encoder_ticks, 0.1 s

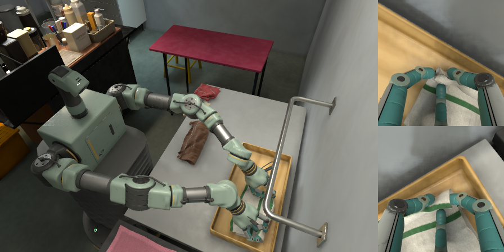R joints 97 -2 -122 37 -101 55 2, 798 -49 821, 61 0 -79, -68 -50 -53, 25, tips 0 -21 146, 18 10 146, -17 10 146. L joints 99 8 -122 47 -104 51 5, 798 120 822, 62 0 -79, 68 -50 54, 25, tips 0 21 146, 18 -10 146, -17 -10 147. Torso joints 209. Base. Camera 735 -446 1769, -31 61 -73, 91 41 -4
3147,2023,655,2464,895,2670,2073,25,0,-21,146,18,10,146,-17,10,146,3172,2140,655,2585,864,2633,2103,25,0,21,146,18,-10,146,-17,-10,147,209,0,0,2048

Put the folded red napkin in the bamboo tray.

3150,2025,655,2467,895,2672,2072,34,0,-25,146,22,12,146,-22,13,147,3174,2140,656,2584,866,2635,2099,34,0,25,146,22,-13,146,-22,-13,147,209,0,0,2048
